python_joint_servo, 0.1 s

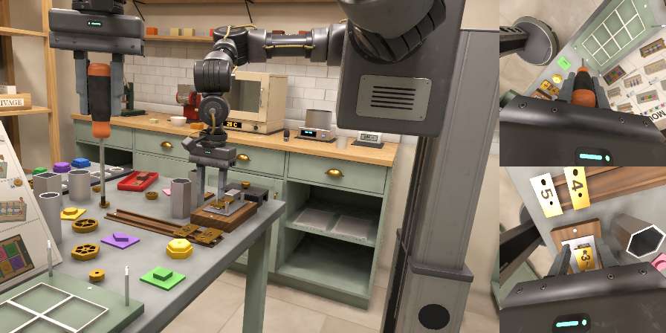R joints 88 -2 -112 100 -69 -6 -67, 419 -4 90, 0 0 -100, 98 -20 0, 47. L joints 133 51 -129 113 -77 22 77, 460 399 329, 0 0 -100, 93 37 0, 29. Torso joints 880. Base. Camera 149 869 388, 19 -95 -24, -97 -21 7
right.servo_j([1.537, -0.032, -1.949, 1.746, -1.205, -0.098, -1.173])
right.gripper.move(0.047)
left.servo_j([2.326, 0.899, -2.250, 1.981, -1.351, 0.384, 1.343])
left.gripper.move(0.029)
torso.move(0.880)
base.move(0.000, 0.000, 0.000)

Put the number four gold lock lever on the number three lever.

right.servo_j([1.499, -0.170, -1.963, 1.499, -1.187, -0.046, -1.264])
left.servo_j([2.327, 0.898, -2.249, 1.982, -1.351, 0.385, 1.345])
left.gripper.move(0.000)
